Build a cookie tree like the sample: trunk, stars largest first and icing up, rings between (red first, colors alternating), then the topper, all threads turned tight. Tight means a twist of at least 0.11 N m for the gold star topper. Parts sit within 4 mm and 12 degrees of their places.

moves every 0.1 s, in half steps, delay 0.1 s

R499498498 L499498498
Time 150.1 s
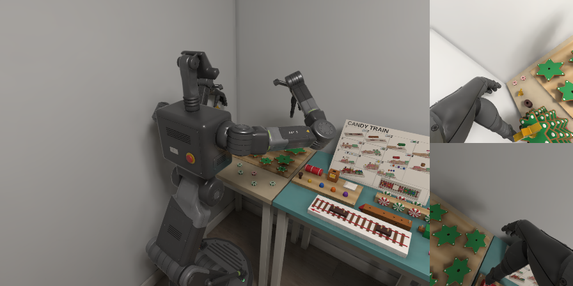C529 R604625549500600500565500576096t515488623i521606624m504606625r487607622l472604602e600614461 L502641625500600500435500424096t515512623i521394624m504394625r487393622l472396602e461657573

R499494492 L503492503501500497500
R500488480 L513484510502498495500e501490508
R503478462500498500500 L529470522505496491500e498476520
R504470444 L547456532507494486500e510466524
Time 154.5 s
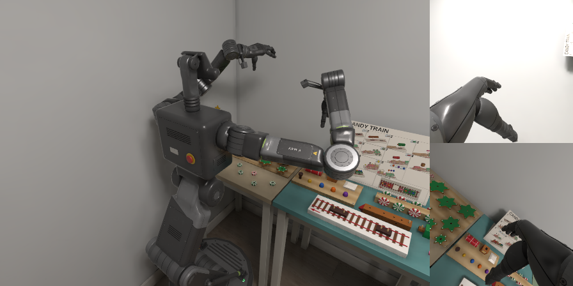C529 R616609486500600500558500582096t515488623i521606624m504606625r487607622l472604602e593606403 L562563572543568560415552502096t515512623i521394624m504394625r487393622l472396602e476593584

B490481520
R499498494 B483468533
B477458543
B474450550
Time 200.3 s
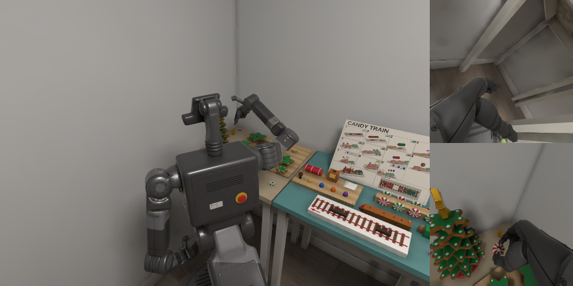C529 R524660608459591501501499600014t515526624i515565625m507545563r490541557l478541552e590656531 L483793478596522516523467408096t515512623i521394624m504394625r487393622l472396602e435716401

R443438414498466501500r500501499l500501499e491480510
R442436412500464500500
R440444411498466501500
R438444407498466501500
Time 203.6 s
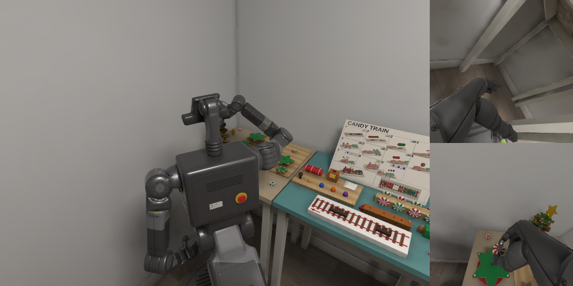C529 R492654559465591479448500585015t515525625i515565625m507545564r490542557l479541552e583657535 L483793478596522516523467408096t515512623i521394624m504394625r487393622l472396602e435716401

R500606500
R497604499
R498592501
R497576499
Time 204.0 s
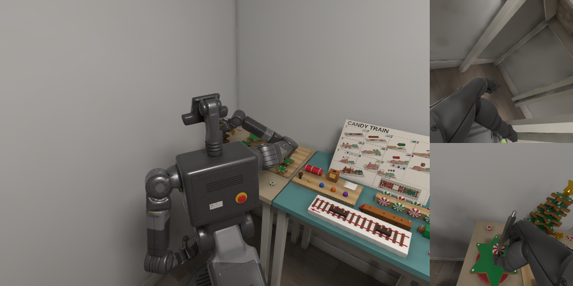C529 R492675558465591478448500585015t515525625i515565625m507545564r490542557l479541552e589667528 L483793478596522516523467408096t515512623i521394624m504394625r487393622l472396602e435716401

R498552501e514514483
R498532501
hold
hold
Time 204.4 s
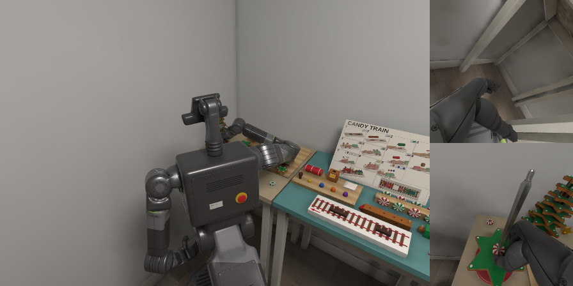C529 R492684558465591478448500585015t515525625i515565625m507545564r490542557l479541552e591670524 L483793478596522516523467408096t515512623i521394624m504394625r487393622l472396602e435716401

hold
R498500501t501506499i501495499r500500501
Rt500502500i500498500r500500501
Rt500499500i500501500r500500499
R498498501t500498500i500501500r500500499
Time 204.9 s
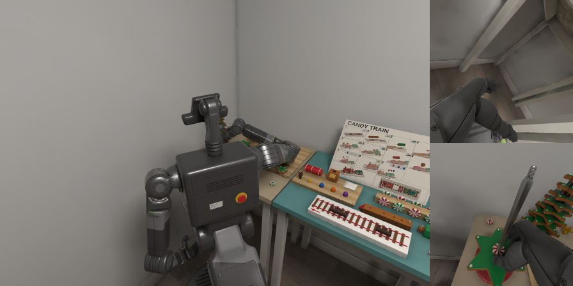C529 R492685558465591479448500585016t515525625i515566626m507545564r490542558l479541552e591671524 L483793478596522516523467408096t515512623i521394624m504394625r487393622l472396602e435716401

R498486501t500498500i500502500
R500474500t500497500i500502500
R506466504t500495500i500506500m500500501r500500501l500500501
R518470512t500490500i500511500m500499505r500499502l500498503
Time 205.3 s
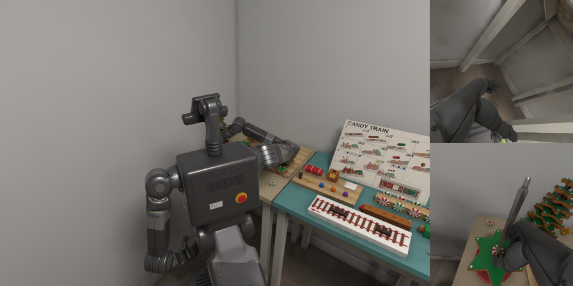C529 R492682558465591478448500585020t515522625i515568626m507545564r490542557l479541552e591670525 L483793478596522516523467408096t515512623i521394624m504394625r487393622l472396602e435716401

R544478531500504500500t500486500i500515500m500500506r500497504l500499505
R568488547500506500500t500484500i500517500m499500506r500499506
R584498557500510500500t500483500i500518500m499499505r500499504l500500503
R591504563500516500500t500483499i500517499r500501503
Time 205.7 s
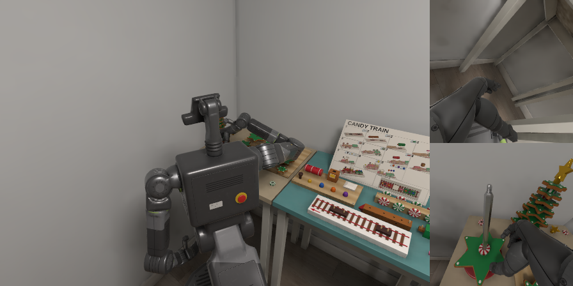C529 R502678565464591480450500587045t515506625i515587626m506545571r490540563l478540557e596666523 L483793478596522516523467408096t515512623i521394624m504394625r487393622l472396602e435716401

R590506568499522498500t500485498i500516498r500500502l500500502
R589508568499526498500m500500501r500500502
R585506570502526499500l501500501
R586508572502524499500
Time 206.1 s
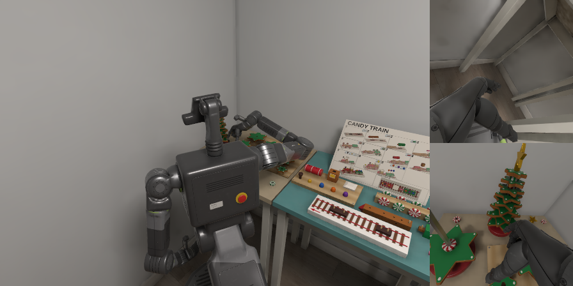C529 R520680578462591485463500593070t515489623i515605624m506543574r490540565l478539559e605662517 L483793478596522516523467408096t515512623i521394624m504394625r487393622l472396602e435716401

R585506575502520499500
R585510575500516500500
R583508575500514500500
R585508575499514498500
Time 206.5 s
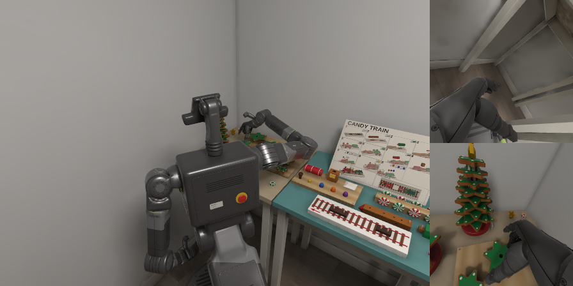C529 R537681593460591490476500597071t515488623i515606624m506543574r490540566l479539559e608660514 L483793478596522516523467408096t515512623i521394624m504394625r487393622l472396602e435716401

R582508573499512498500
R582510573502512499500
R579512571502512499500
R571514563502512499500
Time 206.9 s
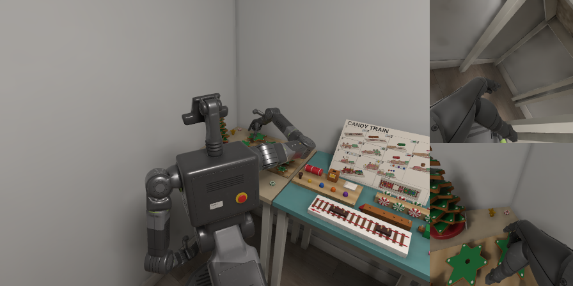C529 R554683607459591493484500599071t515488623i515606624m506543574r490540566l479539559e606660516 L483793478596522516523467408096t515512623i521394624m504394625r487393622l472396602e435716401

R548516547
R527518527
R509512511501502497500
hold
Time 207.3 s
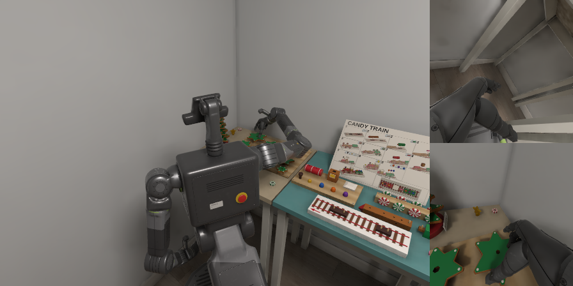C529 R564687615459591495488500599071t515488623i515606624m506543574r490540566l479539559e602661520 L483793478596522516523467408096t515512623i521394624m504394625r487393622l472396602e435716401

hold
hold
hold
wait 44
R498510501e505496496
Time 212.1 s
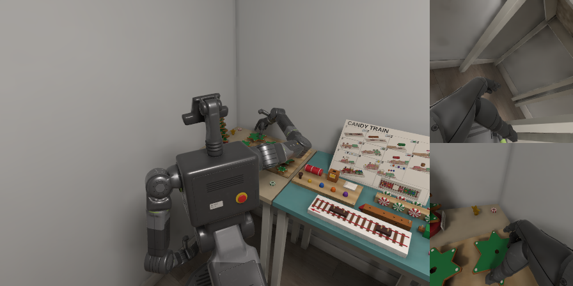C529 R564687616460591495488500599071t515488623i515606624m506543574r490540566l479539559e602661520 L483793478596522516523467408096t515512623i521394624m504394625r487393622l472396602e435716401

R499520498e505500496
R500530500
R498532501
R498526501
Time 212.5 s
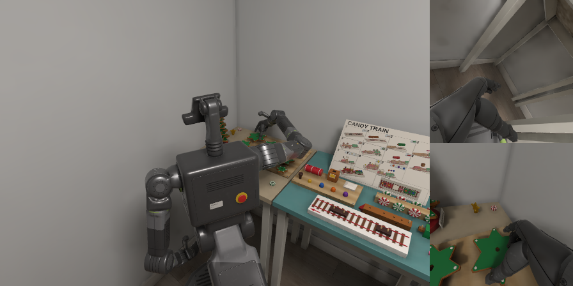C529 R564692616460591495488500599071t515488623i515606624m506543574r490540566l479539559e603661519 L483793478596522516523467408096t515512623i521394624m504394625r487393622l472396602e435716401

R497516499
hold
hold
R498498501
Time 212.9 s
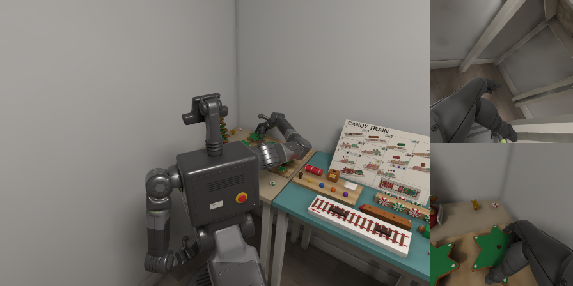C529 R564695616460591495488500599071t515488623i515606624m506543574r490540566l479539559e603663518 L483793478596522516523467408096t515512623i521394624m504394625r487393622l472396602e435716401

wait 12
Rt500507501i500492502
Rt500512501i500489502
Rt500509501
Rt500503501i500497501
Rt500510502i500490502m500500498r500500499l500500499
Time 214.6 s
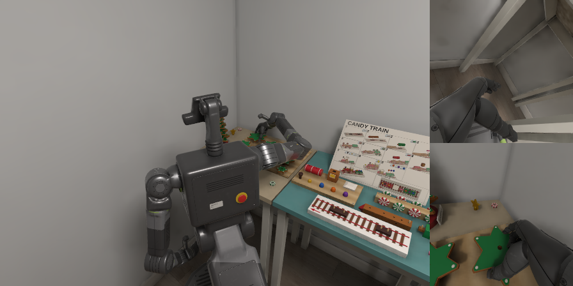C529 R564695616460591495488500599059t515497624i515597625m506543574r490540566l479539559e603663519 L483793478596522516523467408096t515512623i521394624m504394625r487393622l472396602e435716401

Rt501519502i501481502m500500497r500500497l500500497
Rt500523501i501477501
Rm500500497r500500497
R497498499t501523501m501500497r500500497l501501498
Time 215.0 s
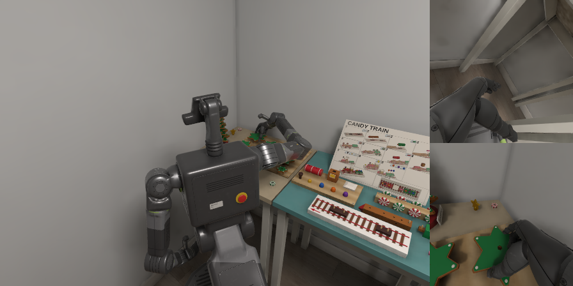C529 R564695616460591496488500599056t515498625i515595626m506543571r490540563l479539557e603663519 L483793478596522516523467408096t515512623i521394624m504394625r487393622l472396602e435716401

R497488499m501500497l501501498
R497474499m500500497r500500497l500501498
R497456497
R492444491m500500497r499501497l500500498
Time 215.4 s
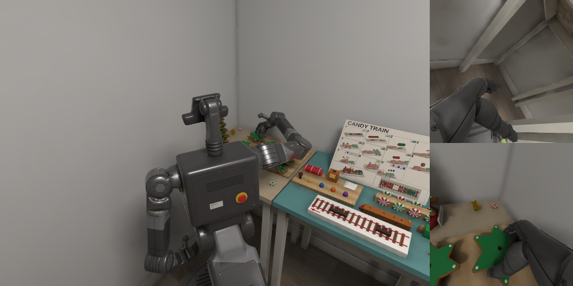C529 R564692615460591495488500599056t515498625i515595626m506544567r491540560l479541554e603662519 L483793478596522516523467408096t515512623i521394624m504394625r487393622l472396602e435716401

R478448475
R463458459m500500497l500501498
R449470443498500501500
R445468439m500501498r500501499l500501498
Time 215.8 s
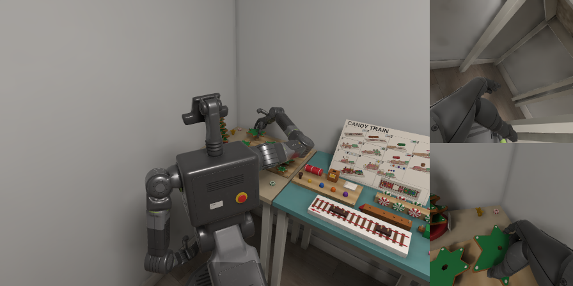C529 R560684611460592496488500599056t515498625i515595626m507544565r490541557l478541552e605659517 L483793478596522516523467408096t515512623i521394624m504394625r487393622l472396602e435716401

R453474446
R469480463500500500500
R483490481m500501500r500501499
R493494494
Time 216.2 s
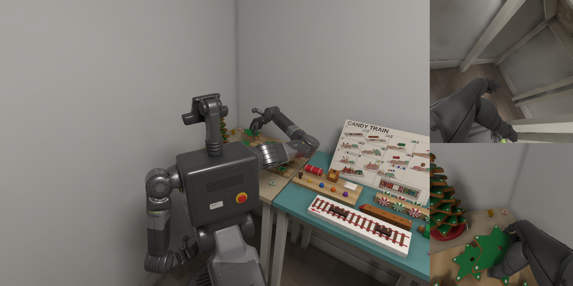C529 R552679601460591496489500599056t515498625i515595626m506545563r490542557l478542551e610657513 L483793478596522516523467408096t515512623i521394624m504394625r487393622l472396602e435716401

hold
hold
hold
hold
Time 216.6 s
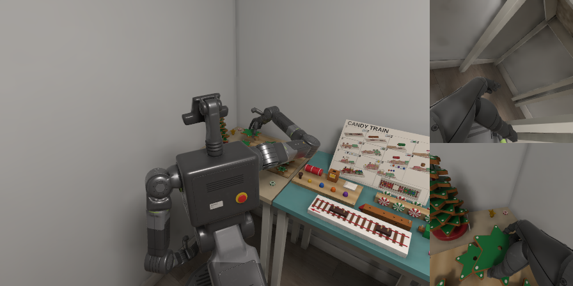C529 R551678600460591496489500599057t515498625i515595626m506545563r490542556l478542551e610657513 L483793478596522516523467408096t515512623i521394624m504394625r487393622l472396602e435716401

B500503494
B500510484
B500518470
B500526457
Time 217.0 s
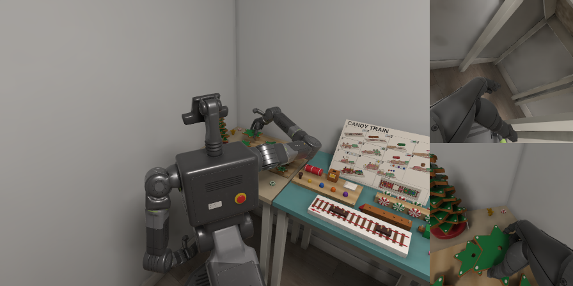C529 R555679597459591497493500600057t515498625i515595626m506545563r490542556l478542551e610657506 L481793478597523512519467408096t515512623i521394624m504394625r487393622l472396602e430716402

B500532446
B501538437
B502543430
B502546423
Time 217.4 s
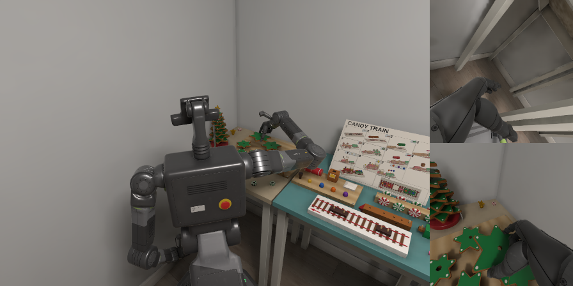C529 R566678582459591503508500600057t515498625i515595626m506545563r490542556l478542551e608657489 L475793475597522498505467406096t515512623i521394624m504394625r487393622l472396602e416716407

B502547420
B502548419
B502547422
B502545426
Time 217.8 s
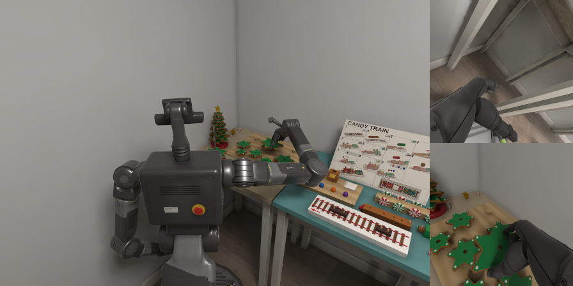C529 R578678558461591513530500595057t515498625i515595626m506545563r490542556l478542551e598657458 L466793474594522476484467407096t515512623i521394624m504394625r487393622l472396602e393716421

B502541432
B501536440
R499500503 B501529452
B500522462
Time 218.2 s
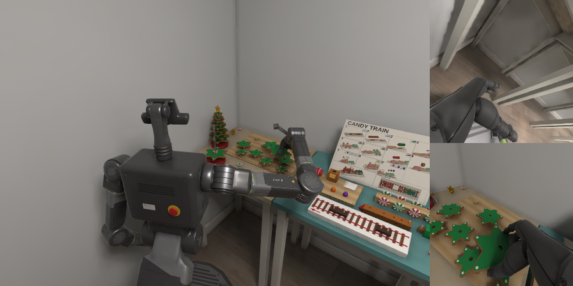C529 R584678537464591519548500588057t515498625i515595626m506545563r490542556l478542551e584657433 L458793475588522458467467412096t515512623i521394624m504394625r487393622l472396602e376716438

B500514475
B500506489
hold
hold
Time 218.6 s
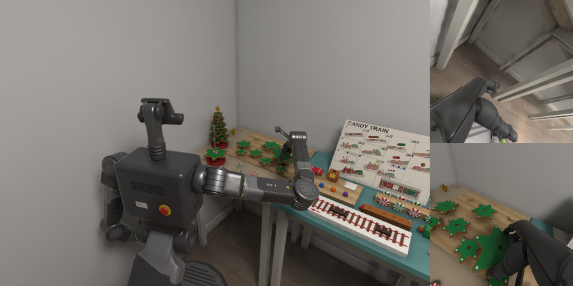C529 R585678529466591522553500585057t515498625i515595626m506545563r490542556l478542551e577657424 L456793476585522453461467414096t515512623i521394624m504394625r487393622l472396602e370716445

hold
hold
hold
R486488504
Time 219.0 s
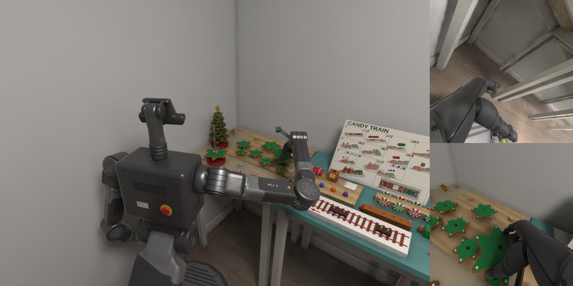C529 R585678530465591522553500585057t515498625i515595626m506545563r490542556l478542551e578657424 L456793476585522453461467414096t515512623i521394624m504394625r487393622l472396602e371716445

R474476509
R451458517500498500500
R433442522500496500500
R417432525500496500500
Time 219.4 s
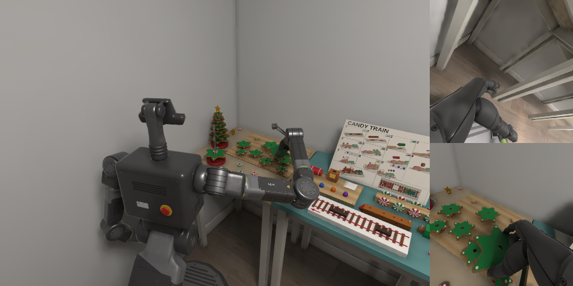C529 R579673531465591521552500585057t515498625i515595626m506545563r490542556l478542551e577657426 L456793476585522453461467414096t515512623i521394624m504394625r487393622l472396602e371716445

R412426527500496500500
R405426528500496500500
R406428530499494498500
R404430531
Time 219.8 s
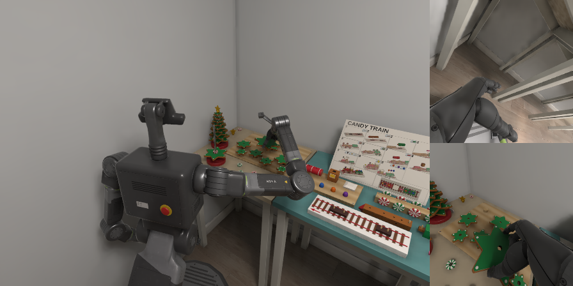C529 R562659536465591521550500587057t515498625i515595626m506545563r490542556l478542551e577656437 L456793476585522453461467414096t515512623i521394624m504394625r487393622l472396602e370716445

R402432531498494501500
R400438530499494503500
R398442531500490500500
R396448532500488500500
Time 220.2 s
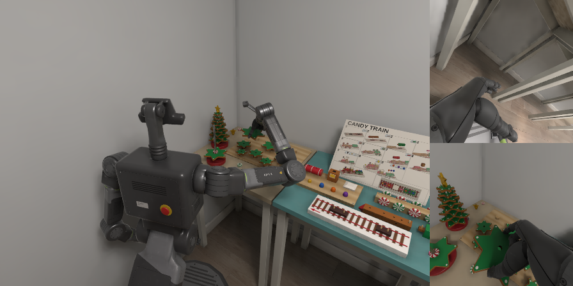C529 R541646543464591518546500589057t515498625i515595626m506545563r490542556l478542551e572652457 L456793476585522453461467414096t515512623i521394624m504394625r487393622l472396602e371716445

R392450534500482500500
R392456534500478500500e460470574
R389460535500476500500
R387468536500476500500
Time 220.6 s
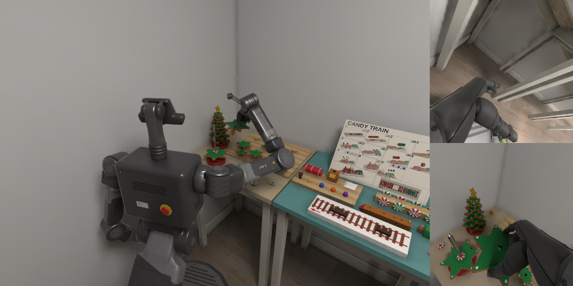C529 R523638549462592514535500594057t515498625i515595626m506545563r490542556l478542551e566648469 L456793476585522453461467414096t515512623i521394624m504394625r487393622l472396602e371716445

R385478537500476500500
R391490534503480501500
R400502530501484502500
R429514522501490502500
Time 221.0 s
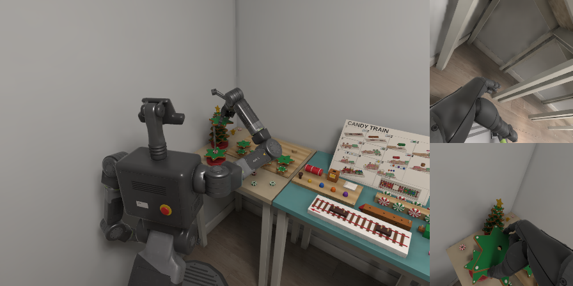C529 R501634555460591509521500598057t515498625i515595626m506545563r490542556l478542551e555644483 L456793476586522453461467414096t515512623i521394624m504394625r487393622l472396602e371716445

R457518512
R485514505
hold
hold
